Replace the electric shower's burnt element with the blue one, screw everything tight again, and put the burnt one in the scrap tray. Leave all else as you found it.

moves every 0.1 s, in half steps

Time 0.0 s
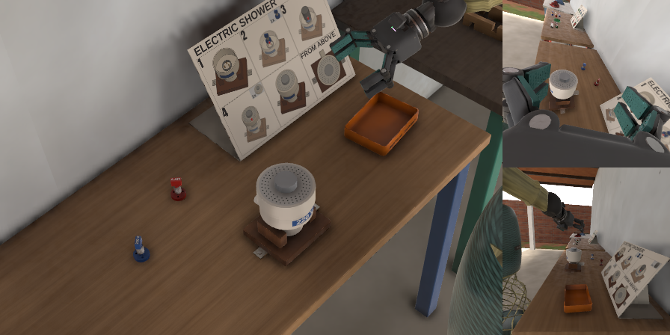C548 R535762545416539461458498591112e699706573

R498500499500500500460
R494502494504500498460
R489504488512500493460
R479508478522500489500e452418460
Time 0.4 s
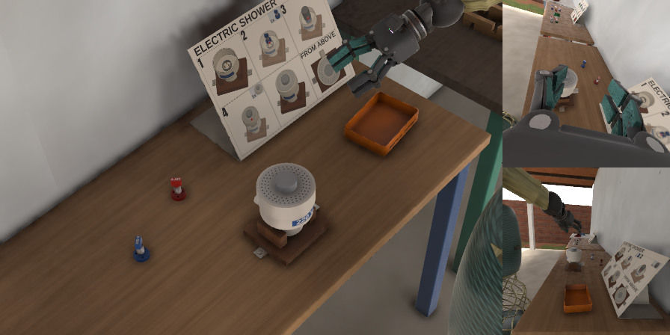C548 R533763544418544464457494590071e696702571

R469510467531500482500e430392443
R464514464536502479500e412378426
R464512464536500479500e405378412
R466512465533498479500e403388401
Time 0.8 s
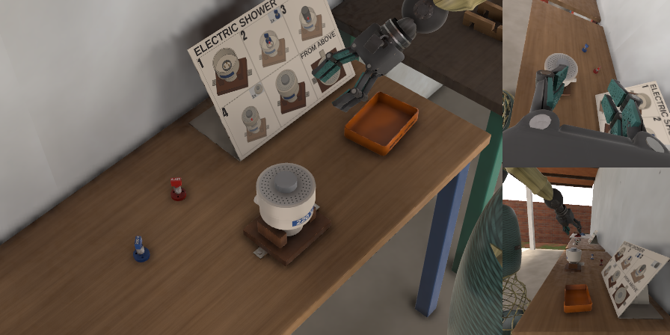C548 R526766536426563477455478586071e679677556

R468512466533498479500e402398392
R469512467533500479500e402406385
R466514465533498476500e395418380
R462520460532492471500e388436383
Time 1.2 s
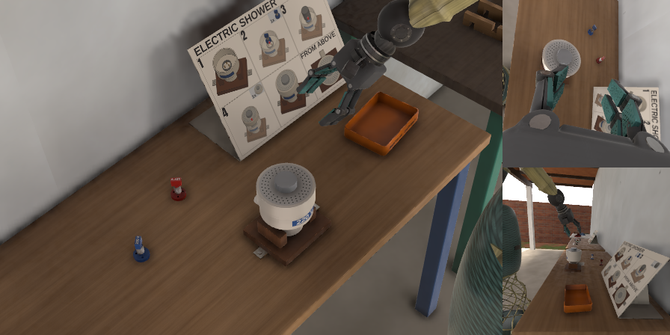C548 R519769529439579494448465578071e657657532

R460524459531490468500e385452391
R459530458530488463500e382470410
R453542451524482451500
R450554449515476442500
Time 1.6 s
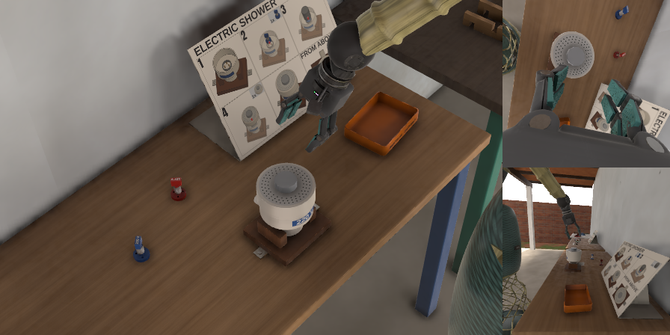C548 R509777519468595505428472563071e629651513

R455556455502474443500
R470548465494480452500
R483532479492486468500e425538532
R490518486495492482500e457526524
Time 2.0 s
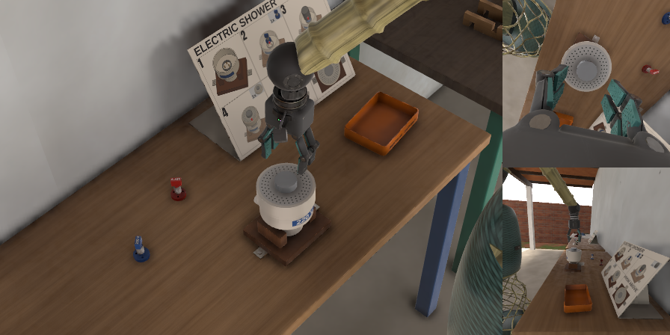C548 R503786512498600500415498553071e604659517

hold
R499500497
R501498498500500500500
hold
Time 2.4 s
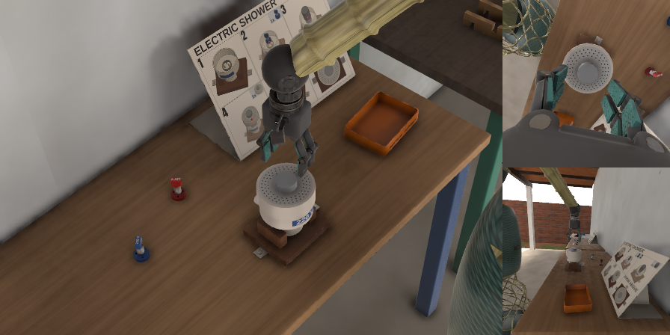C548 R503787511500600500415500552071e602660518

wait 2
R500500500
hold
R498502499500500500489
R498506499500504500500
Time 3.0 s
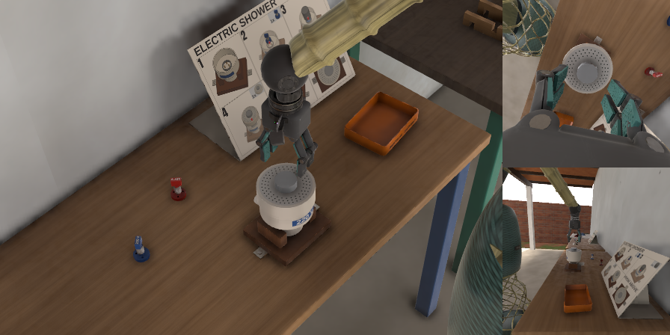C548 R503787511500600500415500552069e602660518

R498514499500508500500
R498526496500514500500
R496534495500522500500
R495542497500532500500
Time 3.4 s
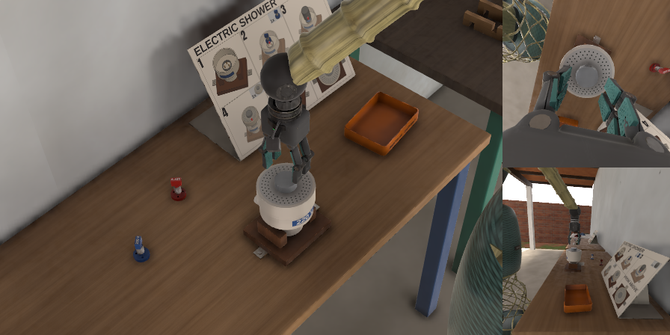C548 R502792511500600500421500561060e598661515

R497544498499536502500e467504473
R498540499500536500500e472504474
R500530500500532500500e476504474
R501522498502524501500e483502479
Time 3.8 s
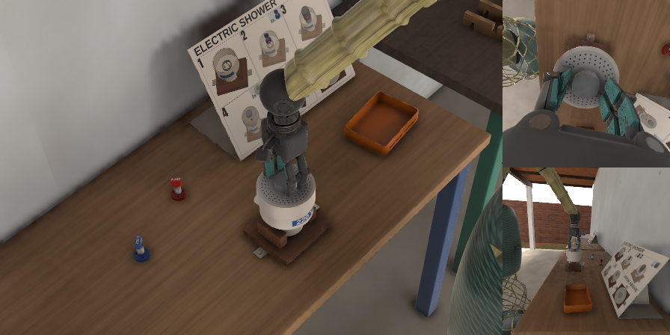C548 R502801511500600500440501580060e591662509

R501512498502516501500e490500486
Re496500492
hold
hold
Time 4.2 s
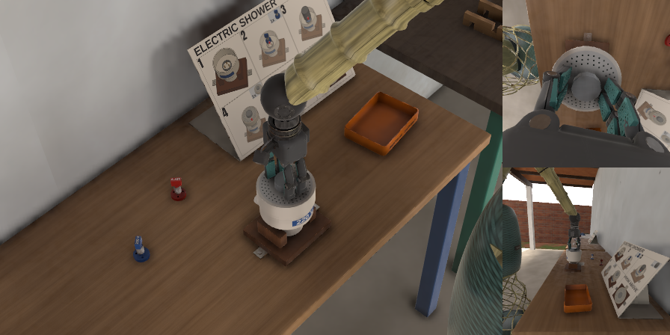C548 R502802511500600500446500584060e590662507

R500500500500500500460
R498500499500500500460
R498500499500500500460
R500500500500500500490
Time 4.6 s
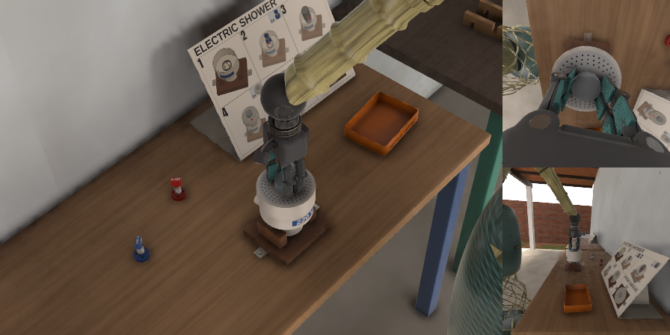C548 R502802511500600500446500584046e590662507

R500500500500490500490
R500500500500464500490
R500500500500436500500
R500500500500412500500e518524584
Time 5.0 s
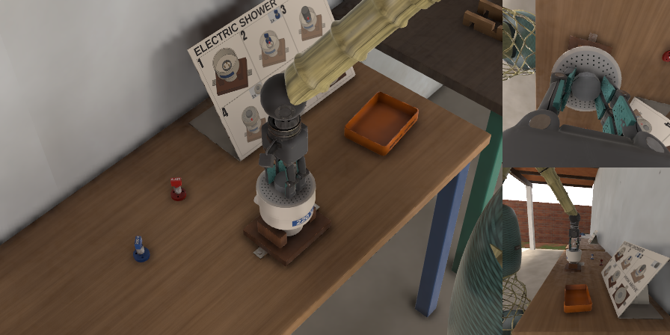C548 R502802511500600501427500568046e591663512

R500500500500398500500
R500500500498394499500e518538602
R500500500498394499500
R500500500498394499500e514550597
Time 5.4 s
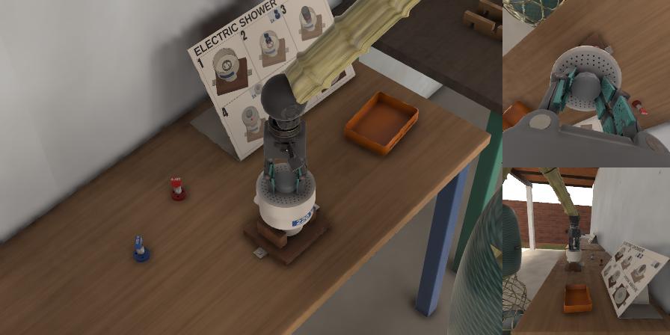C548 R502802510500600501400500495046e595670532

R499500502498394499500
R499500502498394499500e509556586
R499500502499396497500e507558579
R499500502501396498500
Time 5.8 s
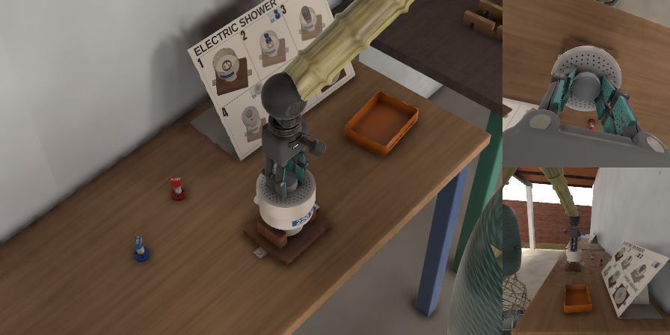C548 R502802510500600500435500424046e597682551

R499500502500394500500e503558563
R499500502500394500500e502560562
R499500502500396500500e500556553
R499500502500396500500e502556547
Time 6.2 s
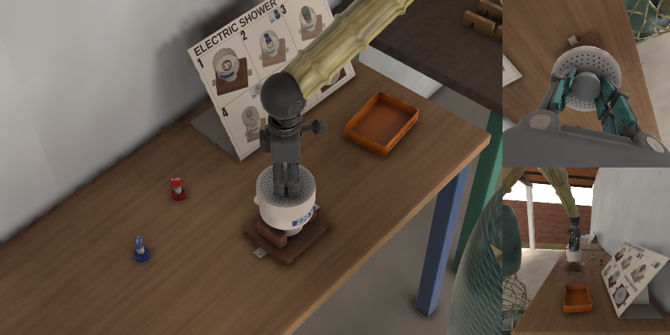C548 R502802510500600500511500401046e598694564

R499500502500394500500e500556543
R499502502500394500500e499552540
R499502502500394500500e498550535
R499502502500394500500e499550533
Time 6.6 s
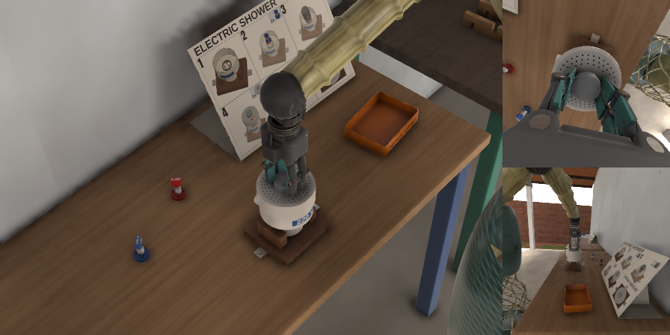C548 R502802510500600500580500440046e598706572

R499502502500394500500e499550530
R499502502500396500500e498546528
R499502502500396500500e498544525
R499502502500394500500e497544522
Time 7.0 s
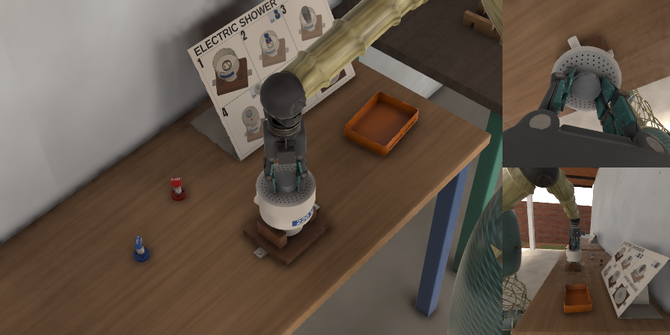C548 R502802510500600500599500516046e598716578

R499502502500394500500e498542521
R499502502500396500500e498540518
R499502502502398501500e499536516
R499502502502400501500e497538515
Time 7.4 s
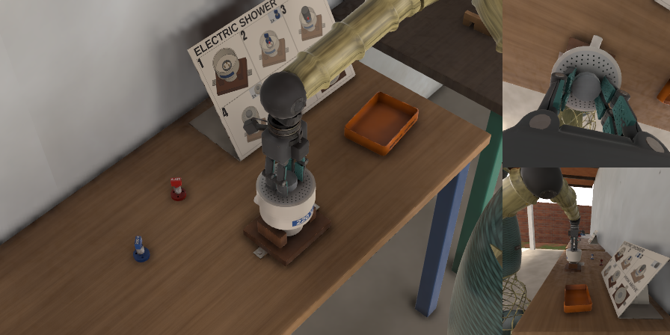C548 R502802510500600500557500582046e597725582

R499502502500400500500
R499502502501400498500e495532511
R499502502501404498500
R501502503500430500500e497524508
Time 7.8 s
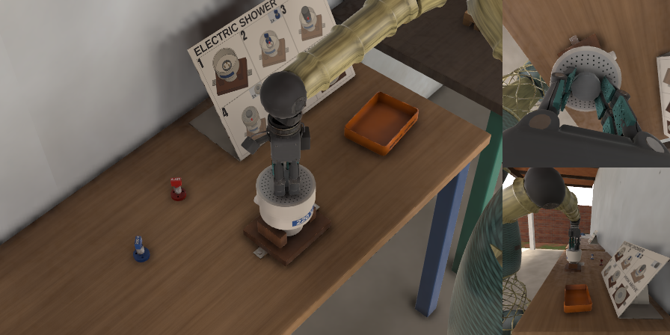C548 R502801510500600500485500599046e596732585

R501502503502456501500
R501502503502468501500
R499502502503470499500e496512502
R499502502503470499500
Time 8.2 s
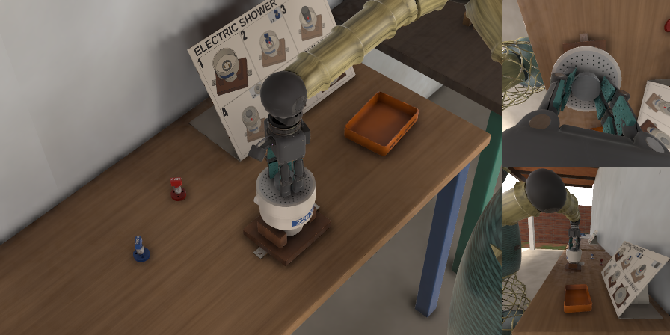C548 R502801510500600499456500590046e596735586

R500502500502470501500e497522505
R499502502502472501500e490566515
R501502503502484501500
Re497526505
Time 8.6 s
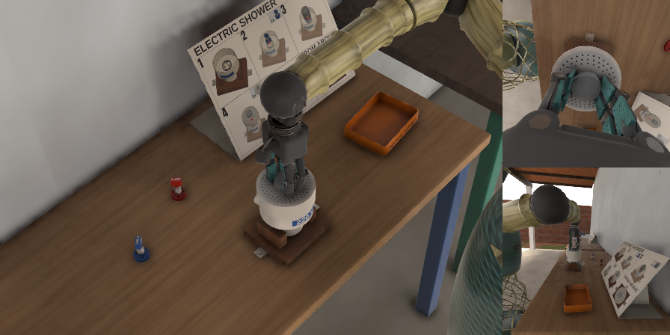C548 R502801510500600499440500580046e595744588

hold
hold
R500500500500500500500
hold
hold
hold
R500500500500500500500
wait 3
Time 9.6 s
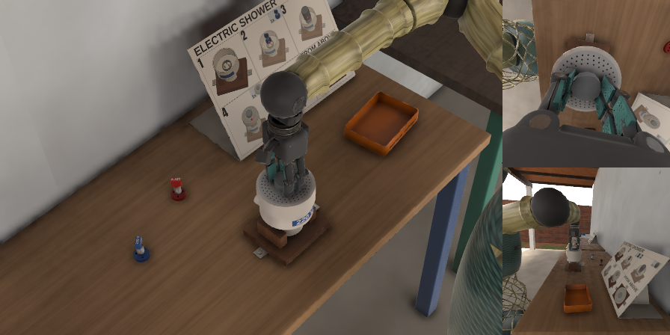C548 R502801510500600499439500580046e594746588

R500500500500500500512
R500500500500502500500
R500502500
hold
